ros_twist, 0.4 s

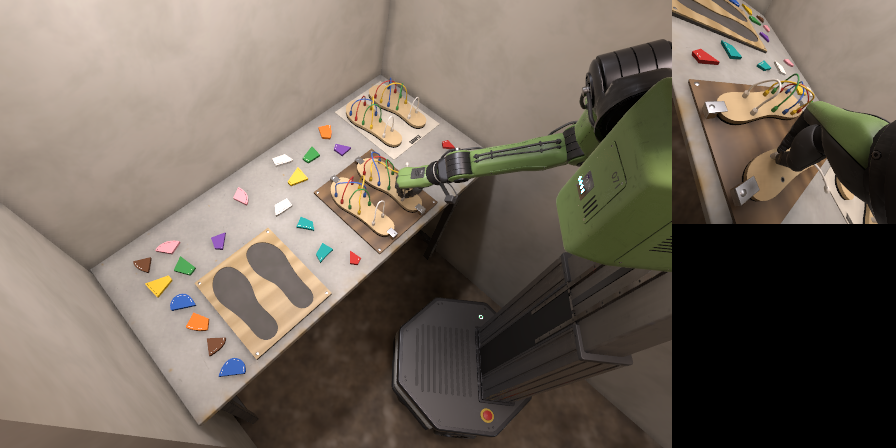R 329 -330 56, 4 -14 -99, 99 -11 6, 0, tips 14 39 124, 17 53 126, 6 44 66, -10 42 59. Base. Camera 468 384 1105, 5 -49 -87, -99 -11 1

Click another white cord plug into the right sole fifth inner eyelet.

twist: {linear: {x: 0.002, y: 0.001, z: 0.000}, angular: {x: 0.00, y: 0.00, z: 0.00}}
gripper: {position: 0.000}
thumb: {thumb_x: 0.000, thumb_y: 0.000, thumb_z: 0.000}
index: {index_x: 0.000, index_y: 0.000, index_z: 0.000}
middle: {middle_x: 0.000, middle_y: 0.000, middle_z: 0.000}
ring: {ring_x: 0.000, ring_y: 0.000, ring_z: 0.000}
cmd_vel: {linear: {x: 0.000, y: 0.000}, angular: {z: 0.000}}
